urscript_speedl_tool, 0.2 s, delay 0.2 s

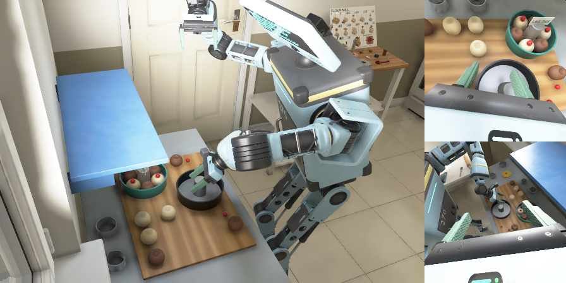R -14 532 1287, 10 57 -82, -99 -1 -13, 110. L -9 927 977, -68 73 -7, -7 2 100, 67. Base. Camera 1052, 4 60 80, 100 -6 0

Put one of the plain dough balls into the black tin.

speedl(in_tool([0.000, 0.000, 0.000, 0.00, 0.00, 0.00]), a=5) # right
rq_move(0) # right
speedl(in_tool([0.073, -0.180, 0.120, -0.10, -0.46, 0.18]), a=5) # left
rq_move(100) # left
set_base([0.000, 0.000, 0.00])
